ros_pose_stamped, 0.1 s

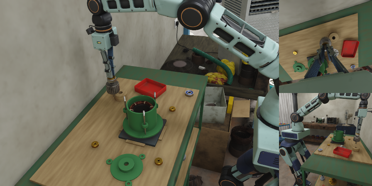R 680 -23 185, 0 0 -100, 0 -100 0, 11. Base. Camera 203 735 683, 35 -75 -57, -92 -37 -7
pose: {position: {x: 0.6798, y: -0.0233, z: 0.1854}, orientation: {x: 1.000, y: 0.000, z: 0.000, w: 0.000}}
gripper: {position: 0.0111}
base: {forward: 0.0000, left: 0.0000, turn_left: 0.000}

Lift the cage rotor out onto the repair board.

pose: {position: {x: 0.6784, y: -0.0230, z: 0.1899}, orientation: {x: 1.000, y: 0.000, z: 0.001, w: 0.000}}
gripper: {position: 0.0002}
base: {forward: -0.0001, left: 0.0002, turn_left: 0.000}
